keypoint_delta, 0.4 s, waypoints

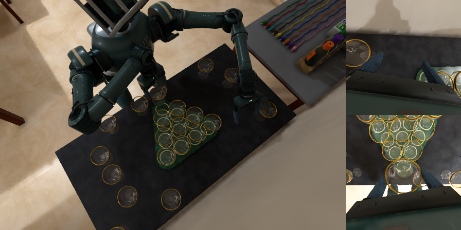R -66 789 394, 19 97 -18, -68 -1 -73, 87. L 361 882 303, 23 82 -53, -91 -1 -40, 104. Base. Camera 1044, 1 94 33, 100 -1 0

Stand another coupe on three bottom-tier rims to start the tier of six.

R512581506497500498503501506 L615501554541502493514499540 B500500500
